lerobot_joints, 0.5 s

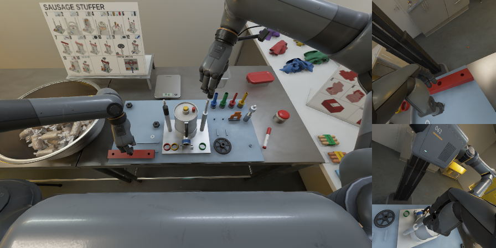R joints 80 61 -62 102 134 -93 -80, 467 -95 323, 0 0 -100, -80 60 0, 13, tips 17 29 123, 25 59 125, 6 59 125, -13 42 57. L joints 58 84 -81 130 99 -74 -111, 368 263 97, 22 6 -97, 94 25 23, 50, tips 17 -13 124, 27 -80 125, 6 -80 124, -13 -40 66. Torso joints 775. Base. Head 0 58. Camera 118 1 655, 52 0 -85, -1 -100 0
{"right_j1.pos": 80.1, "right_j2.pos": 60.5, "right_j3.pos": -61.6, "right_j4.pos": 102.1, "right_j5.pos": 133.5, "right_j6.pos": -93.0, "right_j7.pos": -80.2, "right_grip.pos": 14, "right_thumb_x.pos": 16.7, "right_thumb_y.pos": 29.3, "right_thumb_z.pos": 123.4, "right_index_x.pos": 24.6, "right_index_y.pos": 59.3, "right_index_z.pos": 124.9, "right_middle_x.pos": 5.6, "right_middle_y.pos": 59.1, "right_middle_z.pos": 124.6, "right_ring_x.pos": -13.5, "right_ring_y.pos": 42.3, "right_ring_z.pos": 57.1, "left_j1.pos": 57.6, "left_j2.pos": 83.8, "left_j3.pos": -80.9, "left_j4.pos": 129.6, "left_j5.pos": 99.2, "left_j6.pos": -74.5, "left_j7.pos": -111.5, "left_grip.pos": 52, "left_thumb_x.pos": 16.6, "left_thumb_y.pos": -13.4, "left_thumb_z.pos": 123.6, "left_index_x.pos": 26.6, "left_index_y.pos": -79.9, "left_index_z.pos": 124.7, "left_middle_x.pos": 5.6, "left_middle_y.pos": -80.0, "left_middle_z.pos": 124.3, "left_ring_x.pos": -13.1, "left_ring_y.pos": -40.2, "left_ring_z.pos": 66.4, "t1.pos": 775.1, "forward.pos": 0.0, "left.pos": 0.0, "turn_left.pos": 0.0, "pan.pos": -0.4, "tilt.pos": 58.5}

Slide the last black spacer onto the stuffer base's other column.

{"right_j1.pos": 79.8, "right_j2.pos": 60.0, "right_j3.pos": -61.6, "right_j4.pos": 103.0, "right_j5.pos": 133.3, "right_j6.pos": -91.9, "right_j7.pos": -79.5, "right_grip.pos": 0, "right_thumb_x.pos": 18.0, "right_thumb_y.pos": 44.5, "right_thumb_z.pos": 119.2, "right_index_x.pos": 23.7, "right_index_y.pos": 50.2, "right_index_z.pos": 121.9, "right_middle_x.pos": 5.6, "right_middle_y.pos": 51.6, "right_middle_z.pos": 121.5, "right_ring_x.pos": -13.3, "right_ring_y.pos": 41.9, "right_ring_z.pos": 57.3, "left_j1.pos": 52.6, "left_j2.pos": 84.2, "left_j3.pos": -86.0, "left_j4.pos": 136.4, "left_j5.pos": 83.8, "left_j6.pos": -72.2, "left_j7.pos": -117.3, "left_grip.pos": 52, "left_thumb_x.pos": 16.8, "left_thumb_y.pos": -13.2, "left_thumb_z.pos": 123.5, "left_index_x.pos": 26.5, "left_index_y.pos": -79.9, "left_index_z.pos": 124.7, "left_middle_x.pos": 5.6, "left_middle_y.pos": -80.5, "left_middle_z.pos": 124.2, "left_ring_x.pos": -13.1, "left_ring_y.pos": -39.8, "left_ring_z.pos": 66.4, "t1.pos": 775.2, "forward.pos": 0.0, "left.pos": 0.0, "turn_left.pos": 0.0, "pan.pos": -0.5, "tilt.pos": 58.4}
